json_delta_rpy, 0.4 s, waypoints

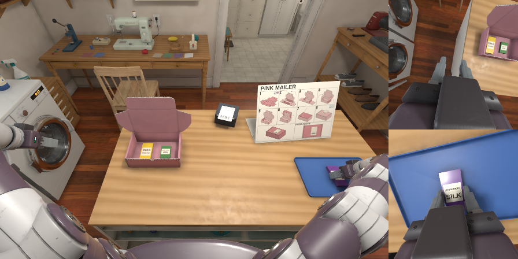R 449 -651 887, 34 1 -94, 0 -100 0, 48. L 425 498 1149, 53 0 -85, 0 -100 0, 36. Base. Head 0 47. Camera 22 -1 1653, 68 0 -73, 0 -100 0

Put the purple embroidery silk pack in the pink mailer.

{"right": {"position": {"x": 3.3, "y": 50.1, "z": 63.0}, "rotation": {"roll": -0.1, "pitch": -0.2, "yaw": 0.0}, "grip": 0.40}, "left": {"position": {"x": -0.2, "y": 0.1, "z": 0.2}}, "base": {"forward": 0.0, "left": 0.1, "turn_left": 0.0}, "head": {"pan": 0.1, "tilt": 0.0}}
